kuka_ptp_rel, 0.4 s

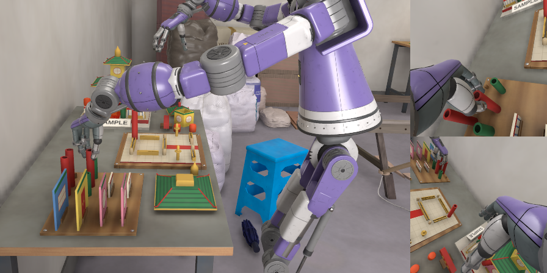R joints 69 67 -43 95 90 -71 -19, 495 -319 1108, 0 0 -100, 77 64 1, 96, tips 15 -12 123, 21 106 124, 4 106 125, -13 107 122. L joints 73 35 -67 45 92 -44 -39, 621 266 888, 0 0 -100, -82 57 0, 15, tips 15 -33 124, 24 -63 125, 7 -62 125, -10 -40 62. Torso joints 516. Base. Camera 224 1347 1346, 7 -94 -33, -99 -9 5

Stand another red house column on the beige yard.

L: PTP_REL {A1 3.49, A2 5.19, A3 -1.21, A4 11.59, A5 -4.58, A6 -3.60, A7 10.86}
L: GRIP(0.2)
L: SET_thumb({thumb_x -0.7, thumb_y 1.2, thumb_z 0.6})
L: SET_ring({ring_x 0.0, ring_y 0.0, ring_z -2.3})
